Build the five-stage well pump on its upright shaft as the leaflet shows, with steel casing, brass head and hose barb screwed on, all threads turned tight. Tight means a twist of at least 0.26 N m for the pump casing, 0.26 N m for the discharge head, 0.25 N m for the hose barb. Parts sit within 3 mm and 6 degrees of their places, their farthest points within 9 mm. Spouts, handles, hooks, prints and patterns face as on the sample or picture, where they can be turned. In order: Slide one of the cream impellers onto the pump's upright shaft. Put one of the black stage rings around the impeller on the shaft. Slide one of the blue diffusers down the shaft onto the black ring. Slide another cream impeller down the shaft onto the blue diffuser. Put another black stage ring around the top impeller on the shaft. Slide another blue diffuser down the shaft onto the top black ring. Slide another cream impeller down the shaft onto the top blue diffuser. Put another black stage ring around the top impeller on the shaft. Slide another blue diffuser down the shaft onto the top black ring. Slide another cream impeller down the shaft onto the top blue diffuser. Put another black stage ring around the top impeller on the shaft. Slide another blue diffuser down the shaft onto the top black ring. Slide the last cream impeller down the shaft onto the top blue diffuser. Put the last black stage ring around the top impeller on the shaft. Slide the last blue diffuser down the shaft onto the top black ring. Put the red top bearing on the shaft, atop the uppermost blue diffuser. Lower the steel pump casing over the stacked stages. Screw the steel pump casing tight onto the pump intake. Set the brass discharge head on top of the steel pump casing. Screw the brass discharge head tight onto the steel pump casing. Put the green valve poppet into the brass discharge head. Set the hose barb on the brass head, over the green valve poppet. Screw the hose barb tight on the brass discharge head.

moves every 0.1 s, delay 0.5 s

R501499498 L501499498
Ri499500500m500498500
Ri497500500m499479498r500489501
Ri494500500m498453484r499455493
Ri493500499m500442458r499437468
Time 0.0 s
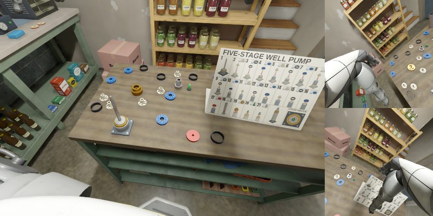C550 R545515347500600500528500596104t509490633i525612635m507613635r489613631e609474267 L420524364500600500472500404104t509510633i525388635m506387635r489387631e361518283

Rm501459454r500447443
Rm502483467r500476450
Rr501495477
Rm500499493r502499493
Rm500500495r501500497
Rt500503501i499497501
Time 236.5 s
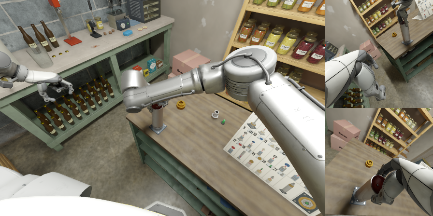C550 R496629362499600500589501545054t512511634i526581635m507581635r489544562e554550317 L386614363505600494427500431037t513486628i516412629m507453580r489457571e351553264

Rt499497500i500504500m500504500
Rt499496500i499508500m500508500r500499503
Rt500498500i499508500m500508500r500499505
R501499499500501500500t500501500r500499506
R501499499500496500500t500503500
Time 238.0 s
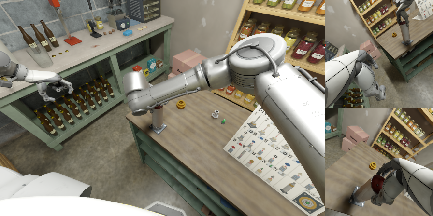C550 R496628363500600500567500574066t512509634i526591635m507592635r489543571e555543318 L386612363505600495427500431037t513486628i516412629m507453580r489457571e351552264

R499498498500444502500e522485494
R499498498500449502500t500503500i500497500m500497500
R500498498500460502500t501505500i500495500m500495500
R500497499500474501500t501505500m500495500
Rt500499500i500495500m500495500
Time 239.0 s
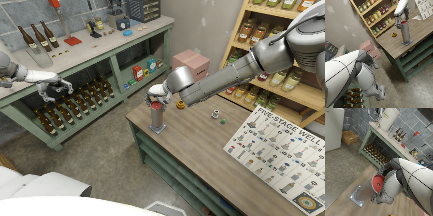C550 R494629362501600500415501553059t512512634i526587635m507587635r489543571e578527315 L385613363505600495427500431037t513486628i516412629m507453580r489457571e351553264

R503500499501542500500t501517499i499494499m499494498r500500497
R503499499501551500500t501517498i499492498m499492498r500500497e489524505
R503499500500555499500t501517498i499490498m500490498r500500497
R502499500500556499500t501516498r500500497e462509507
R503499499501555499500t501517498r500500497
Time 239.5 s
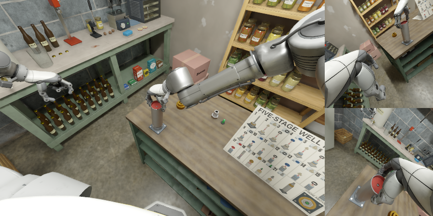C550 R494629362500600499425501567056t512510634i526583636m507583636r489543571e581529314 L385613363505600494427500431037t513486628i516412629m507453580r489457571e351553264

R503499498501555499500t501518498r500501497e454512505
R504499497500555498500t501518498r500501497 Le500499503
R503499497500555498500t501518498i499492499m499492498r500501497e452517499
R503498496500555499500t501518498
R503499496500549499500t500510499i499496499m500496499
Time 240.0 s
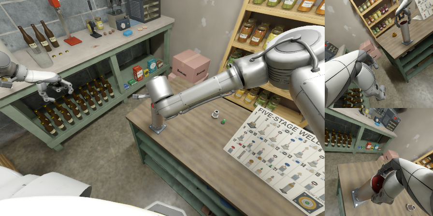C550 R495628363499600499512501599054t512512634i526582635m507582635r489544566e574539317 L385613363505600495427500431037t513486628i516412629m507453580r489457571e351553264

R502499496500537499500t500501500i500499500m500499500r500500501e469515495
R502498496500524499500t500499500i500501500m500501500r500500502e477507496
R502498497500512499500i500501500m500501500
R501499498500498500500i500502500m500502500
R501499500500484500500t500501500
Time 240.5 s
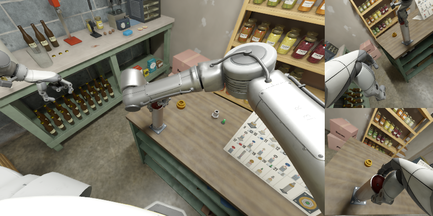C550 R496629362499600500591501542054t512512634i526582635m507582635r489545562e553548317 L386613363505600494427500431037t513486628i516412629m507453580r489457571e351552264

R501499501500470500500t499497500i500504500m500505500
R500499500500456500500i500507500m500508500r500499503e527484503
R500499500501448501500r500499505 Le501504504
R500499500501445501500t500501500i500504500r500499506
R500499499500444501500t500502500e542483500
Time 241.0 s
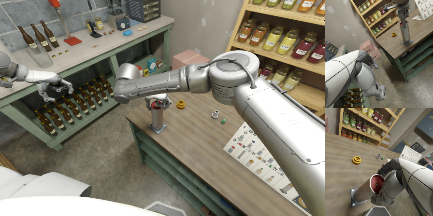C550 R496629362500600500598500518058t512509634i526583635m507583635r489545563e545552317 L386613363505600495427500431037t513486628i516412629m507453580r489457571e351553264

R499498499500445501500t501503500r500500503
R498499498500445501500t501503500
R498500498500444501500e539493493
R499499498500444501500
R499498497499444501500e521483494
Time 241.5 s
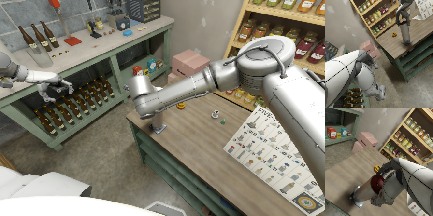C550 R495630363500600500550500586068t511507634i526590635m507591635r489543569e560545318 L386614363505600495427500431037t513486628i516412629m507453580r489457571e351554264

R499497497499449502500t501503500i500496500m500497500
R500498498500460502500t501505500i500495500m500495500
R500498498500474502500t501505500i500495500m500495500
Rt500500501i500495500m500495500
R501498499500498501500t500499500i500495500m500495500
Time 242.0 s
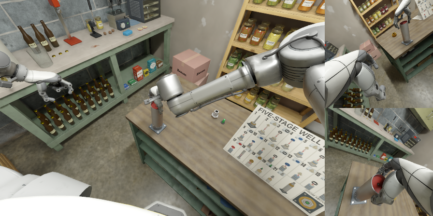C550 R494629362502600500452501588065t512510634i526591635m507591635r489544571e580537316 L385613363505600495427500431037t513486628i516412629m507453580r489457571e351554264

R502498500500502500500i500495500m500495500
R501499499500507500500i499500500m500499500e499504501
R501499499500515500500t500506500i499497500m500497499r500500499
R502500499500528500500t501513499i499495499m499495498r500500497
R502499499500542500500t501517499i499492499m499493498e506530502
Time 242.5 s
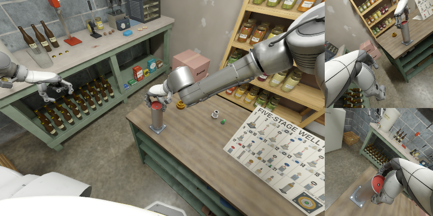C550 R494629362500600500415500553058t512511634i526584635m507585635r489544571e579528315 L385613363505600495427500431037t513486628i516412629m507453580r489457571e351554264

R503499499501551500500t501516499r500500497
R502499499501555500500t501516498i499490498m500490498r500500497e473516507
R503499499501555499500t500516498r500500497
R503499499500555499500t500516498r500501497e456512506
R503499498500555499500t500517498i499491499m499492498r500501497
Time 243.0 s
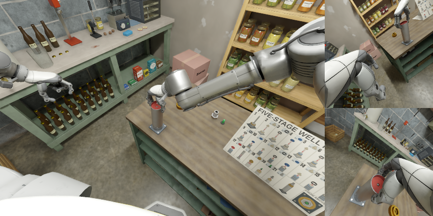C550 R494629362500600499436501577055t512512634i526583635m507583635r489544569e583533315 L385613363505600495427500431037t513486628i516412629m507453580r489457571e351554264

R503499497500555499500t500518498r500501497e451516503
R503499497500555498500t500518498r500501497
R503499496500555498500t500518498e453519497
R503498496500549499500t500510499i499496499m500496499e459516496
R502499496500538499500t500501500i500499500m500499500r500499501e467510495
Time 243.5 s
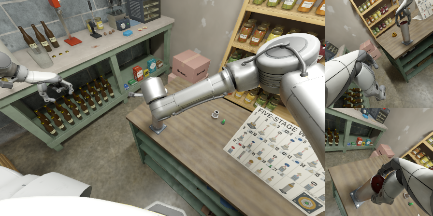C550 R495629363498600499531501595054t512512634i526582635m507582635r489544565e571543318 L385613363505600495427500431037t513486628i516412629m507453580r489457571e351553264

R502499496500524499500t500499500i500501500m500501500r500499502e476504496
R502498497500510499500
Ri500502500m500502500
Rt500501500i500502500m500502500
Rt500497500i500505500m500505500
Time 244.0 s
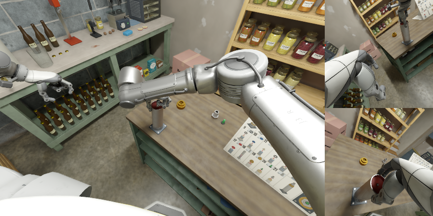C550 R496629362499600500596501528055t512511634i526581635m507581635r489545561e550552317 L386613363505600494427500431037t513486628i516412629m507453580r489457571e351554264

Ri500508500m500508500r500499504
R501499498r500499506
Rt500501500r500499506
R501499498500501500500t500503500i499501500r500500504
R501499499500499500500t501504500
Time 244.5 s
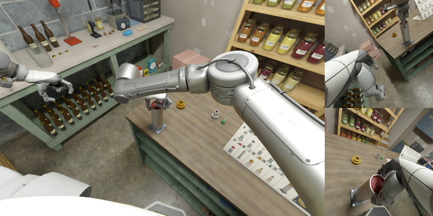C550 R496629362500600500599500514059t512509634i526584635m507584635r489544563e544552316 L386613363505600495427500431037t513486628i516412629m507453580r489457571e351554264

R500499499500489501500
R501499500501475501500r500500501
R501499500501460500500t500502500e523486504
R501498500500450500500
R501498499500446500500e538481503
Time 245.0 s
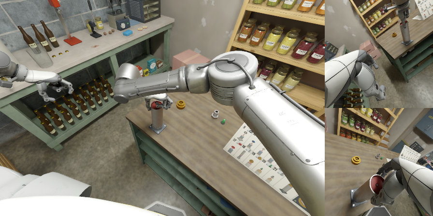C550 R496629362500600500599500513067t512508634i526591635m507591635r489543570e544552316 L386613363505600495427500431037t513486628i516412629m507453580r489457571e351554264

R500499499500445501500t500502500
R499500499500445501500e541486498
R499500499500444501500 Le500500502
R499498499500444501500
R499498498499445501500e535491494
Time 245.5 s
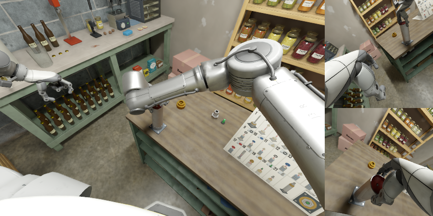C550 R496629362500600500571500570066t512509634i525591635m507591635r489543571e555546318 L386613363505600494427500431037t513486628i516412629m507453580r489457571e351554264

R500500498499445501500e524486494 Le501501501
R499499498500447502500t500502500i500498500m500498500
R500498498500457502500t501505500i500495500m500495500
R500497499500469502500i500495500
R500498499500485501500t500500501i500495500m500495500
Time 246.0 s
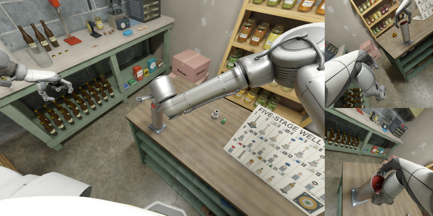C550 R494629362501600500477501597064t512511634i525591635m507591635r489543571e576538317 L385612363505600495427500431037t513486628i516412629m507453580r489457571e351552264

R500498500i500495500m500495500
R501499500500502501500i500495500m500495500
Rt500499499i500495500m500495500
R502499499500501500500t500504500i500499500m500499500
R501499498t501510499i500497500m500497499r500500498
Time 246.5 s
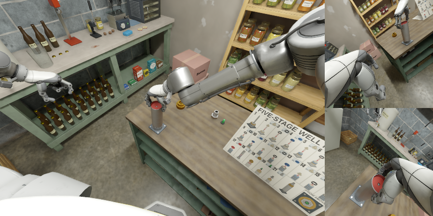C550 R494629362501600500416500554058t512512634i525586635m507587635r489543571e580528315 L385613363505600495427500431037t513486628i516412629m507453580r489457571e351553264

Rt501516499i499494499m500494498r500500497
Rt501516498i499493499m500493498r500500497
R501499499500504500500t501519498i499490499m499491498r500500497
R501499499500518500500t502529495i498486497m499486496r500500497e507515501
R502499499500534500500t502530494i498485497m499485496r500500497
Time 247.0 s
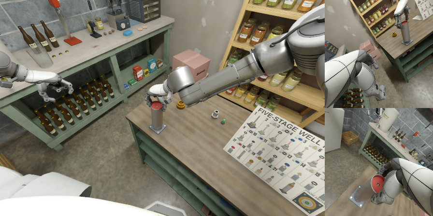C550 R494629362500600500416500554056t512511634i526583636m507584636r489543571e580528315 L385613363505600495427500431037t513486628i516412629m507453580r489457571e351553264

R502499500500546500500t503533493i498482496m500482495r500501497e502530503
R503499500500551500500t503533493r500501497e486520505
R503499499501547500500t503533493r500501497
R503499499501541499500t503533493r500501497
R503499499500535499500t503533493e471505505
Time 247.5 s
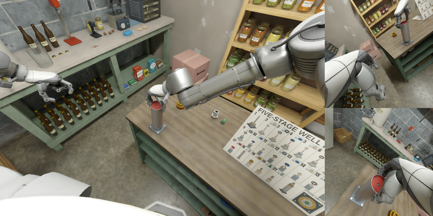C550 R494629362500600500427500569053t512513634i526582635m506583635r489543566e582531315 L385613363505600494427500431037t513486628i516412629m507453580r489457571e351553264

R503499499500530499500t503533493m499483495r500501499
R503499498500528499500t503533493r500501499
R503499498500528499500t503534493
R503499498500528499500t503534493e474507502
R503499498500527499500t503534493
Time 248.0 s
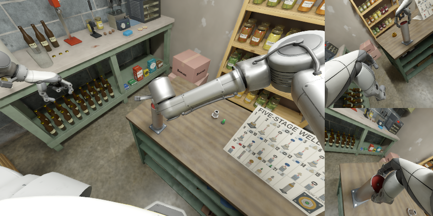C550 R495629363499600500502500600053t512513634i526582635m507582635r489545561e577542317 L385613363505600494427500431037t513486628i516412629m507453580r489457571e351553264

R503499497500528499500t503534493
R503499497500528500500t503534493
R503499497500528500500t503534493e475510499
R503499497500529499500t503534493
R501498498500497500500t503534493
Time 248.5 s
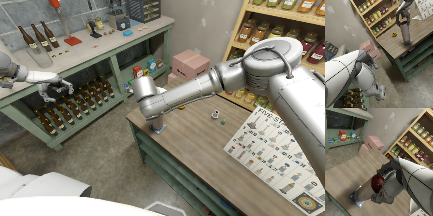C550 R495629362499600500552501585053t512513634i526582635m507582635r489546560e564545318 L386613363505600495427500431037t513486628i516412629m507453580r489457571e351553264

Rt503535493m499486496
Rt504534493
Rt504535493
Rt503535493
Rt504537491i497481496m501485495
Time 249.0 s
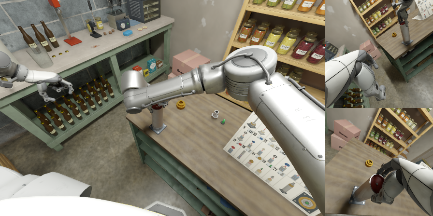C550 R496629362500600500584501555052t512513634i529581635m507581635r489546560e554550318 L386613363505600495427500431037t513486628i516412629m507453580r489457571e351553264

R500499499500502501500t504539491i497480496m501484495
R500499499500505501500t504540490
R500499499500506500500t504539490i497479495
R500499499500507500500t504539490
R500499499500507500500t504539490
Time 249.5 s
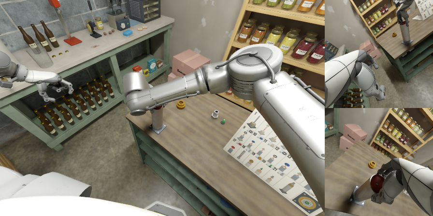C550 R496629362499600499577501564052t512513634i527582635m506580635r489546560e556549318 L385613363505600495427500431037t513486628i516412629m507453580r489457571e351553264

R500499499500508500500t504539490
Rt504539490
Rt504539490
R501499499500500500500t505540490
Rt505540490i494479495
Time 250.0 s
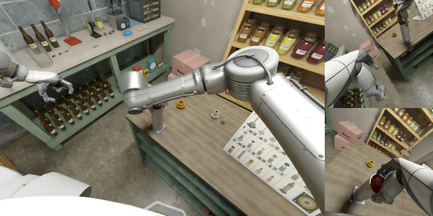C550 R496629362499600500582501557051t512513634i528581635m507580635r489546560e554550318 L385613363505600495427500431037t513486628i516412629m507453580r489457571e351553264

Rt505540490
Rt505540490
Rt505540490
Rt502521497i497489498m500491497
Rt500501500i501500500m500499500
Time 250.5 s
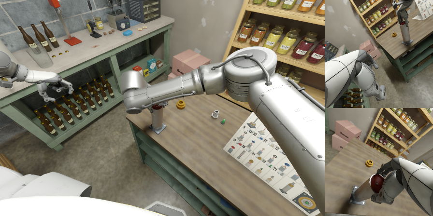C550 R496629362500600499583500556052t512513634i529581635m507580635r489546560e554550318 L385613363505600495427500431037t513486628i516412629m507453580r489457571e351553264

Rt500499500i500501500m500501500
hold
Rt500501500i499501500m500501500
Rt500501500i500501500m500501500
Rt500497500i500505500m500505500r500500501
R501499498t499496500i498510500m500510500r500498505
Rt500498500i498508500r500499506
Rt500502500i498503500m500504500r500499506
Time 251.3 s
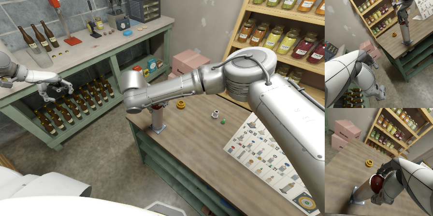C550 R496629362500600499584501555057t512510634i529583635m507582635r489546560e554550318 L385613363505600495427500431037t513486628i516412629m507453580r489457571e351553264

R501495498r500499506
R501487498i499499500
R503478498500497500500t499497500i499505500m499505500r500499503
R506470498500494500500
R518474497500490500500r500500501
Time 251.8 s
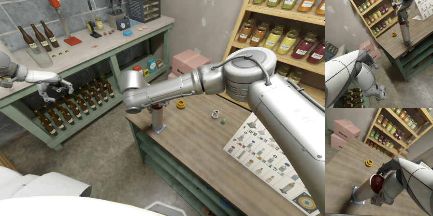C550 R496629362500600499584501554069t511507634i527592635m507592635r489545565e554550318 L386613363505600495427500431037t513486628i516412629m507453580r489457571e351553264

R534487496500485500500i500501500m500501500e541483499
R546502496500483500500e553489496
R551513496500484501500e554499493
R551520499500484501500e553505490
R548523503500484500500
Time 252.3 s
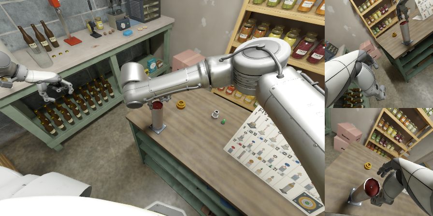C550 R498619361500600500580500559073t511506634i526596636m506596635r489543571e557545318 L386613363505600494427500431037t513486628i516412629m507453580r489457571e351553264

R543526511500484500500
R536528521500483500500
R527528531500482500500e518514492
R516527540500483500500e504517498
R505525545501484501500e490519504
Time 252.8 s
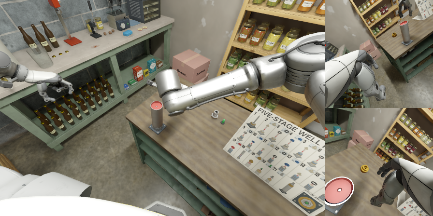C550 R522624361499600500559500581074t511506634i526596636m507596635r489544571e584541315 L385613363505600495427500431037t513486628i516412629m507453580r489457571e350553264

R498525547501485501500
R494524546502485501500
R492528543502486501500
R492527537502487501500
R493528527502488501500e470527504
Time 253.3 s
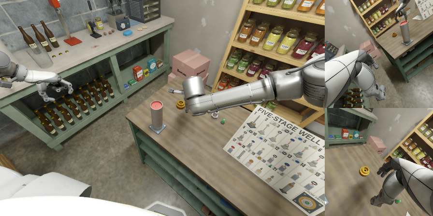C550 R536639377500600498530501595074t511506634i526596636m507596635r489544571e598547311 L385613363505600495427500431037t513486628i516412629m507453580r489457571e350553264

R495524517502490501500
R497519508501493501500
R499511502501497500500
R499505499
hold
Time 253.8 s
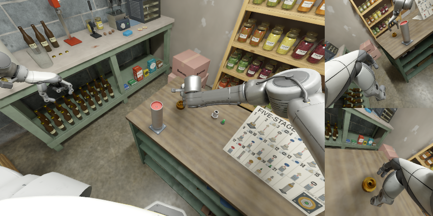C550 R533655399500600499504501600074t511506634i526596636m507596635r489544571e586562313 L385614363505600495427500431037t513486628i516412629m507453580r489457571e351553264

hold
R500498499
hold
R501499499
R501505498501498501500
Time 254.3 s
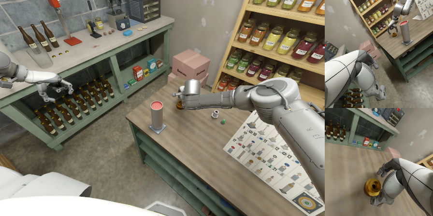C550 R532663403500600499495501600074t511506634i526596636m507596635r489544571e579569313 L385613363505600495427500431037t513486628i516412629m507453580r489457571e351553264

R500511498
R501513498
R500512498500499500500t500501500i500499500m500498500
R501509499t500503500
R501506498t500510500i500495500m500495499r500500498
R501503498t500501500i500498500m500498500r501500500
R500501498t500502500i500495500m500495500r500500501
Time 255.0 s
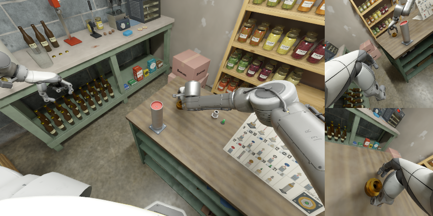C550 R532665403500600500493500600074t511506634i526596636m507596635r489544571e579571313 L385613363505600495427500431037t513486628i516412629m507453580r489457571e351553264

Rt501503500i500495500m500495501r500500501
Rt501503500m500495500
Rt501504500i500495500m500495500
Rt500499500i500495500m500495500
Ri500495500m500495500
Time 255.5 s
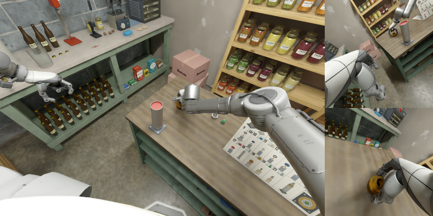C550 R532670403500600500492500600065t512512634i526593636m507592635r489544570e577576312 L385613363505600495427500431037t513486628i516412629m507453580r489457571e351553264

Ri500495500m500499500
Ri500495500
Rt500509499m500496499r500500499
Rt501520498i499492499m500490498r500500497
Rt502530495i499486497m500486496r500500497
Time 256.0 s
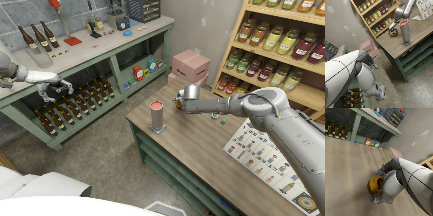C550 R532671403500600500492500600057t512512634i526586636m506585635r489544571e577576312 L385613363505600495427500431037t513486628i516412629m507453580r489457571e351553264

Rt502529495m500486496r500500497
Rt502530494i498483497m500484496r500500497
Rt502530494r500500497
R500498497t502530494r500500497
Rt502530494r500501497
Rt502530494r500501497
R501498498t502530494r500501497
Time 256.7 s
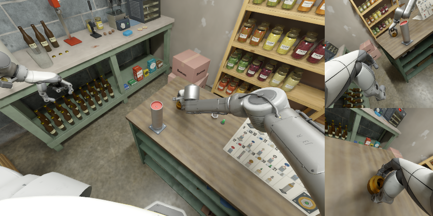C550 R532671403500600500492500600052t513514634i526582635m507582635r489544568e577576312 L385613363505600495427500431037t513486628i516412629m507453580r489457571e351553264

Rt502531494
R501494498t502531494r500501498
R501486498t502531494
R501473499t502531494r500502499e505479506
R501461498t502531494e508466507
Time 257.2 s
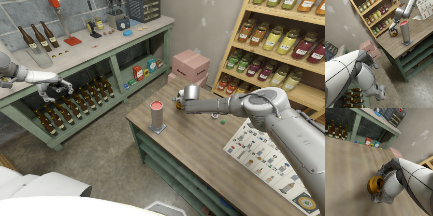C550 R532670403500600500492500600052t513514634i526582636m507582635r489545563e577576312 L385613363505600495427500431037t513486628i516412629m507453580r489457571e351553264

R500450496500499500500t502531494
R499443496t502531494
R497442495t502531494
R496443493499498500500t502531494e506455502
R493443490t502531494e504453500
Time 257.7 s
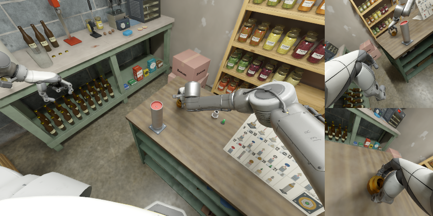C550 R532663403500600500492500600052t513514634i526582636m507582636r489546560e579571312 L385613363505600494427500431037t513486628i516412629m507453580r489457571e351553263

R491444487500498500500t502531494e503458499
R485449482500497500500t502531494e501461497
R479455475499496500500t502531494e498465497
R473463468499495500500t502531494e497471497
R468474463499495500500t502531494e495479498
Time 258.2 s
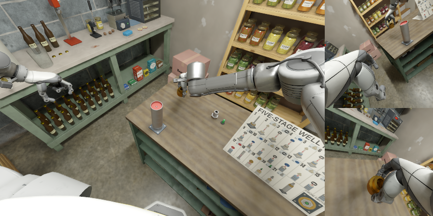C550 R530636401500600500490499599052t513514634i526582636m507582636r489547560e587550314 L385614363505600494427500431037t513486628i516412629m507453580r489457571e350553264

R465483460499495501500t502531494e491485500
R464489459499494501500t502531494e488491502
R464493459499494500500t502531494e486495503
R464496460500494500500t502531494e484497504
R469504464500495500500t502531494e484503505
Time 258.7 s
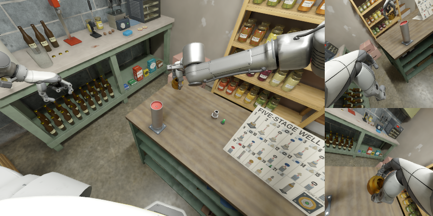C550 R519613389500600501483499599052t513514634i526582636m507582636r489547560e590529312 L385613363505600494427500431037t513486628i516412629m507453580r489457571e351553264

R477515473499495500500t502531494e487513506
R486520483499496501500t502531494e489518506
R495518492t502531494e495516504
R500511496500499500500t502531494e496512503
R501504497500499500500t502531494e499505501
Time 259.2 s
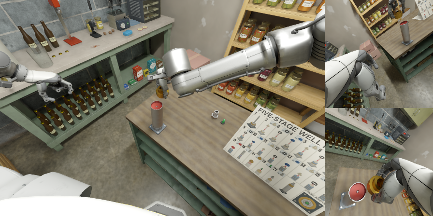C550 R499610368500600501473499596052t513514634i526582636m507582636r489547560e585524312 L385613363505600494427500431037t513486628i516412629m507453580r489457571e351553264

R501498498t502531494e499499500
Rt502531494
Rt502531494
Rt501531494
Rt501531494
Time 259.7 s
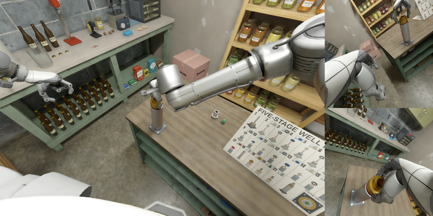C550 R494620362500600500469500595052t513514634i526582636m507582636r489547560e582532314 L385613363505600494427500431037t513486628i516412629m507453580r489457571e351553264

Rt501531494
R501497499t501531494
Rt501531494
Rt501531494
Rt501531494
Rt501531494
R501498498t501531494
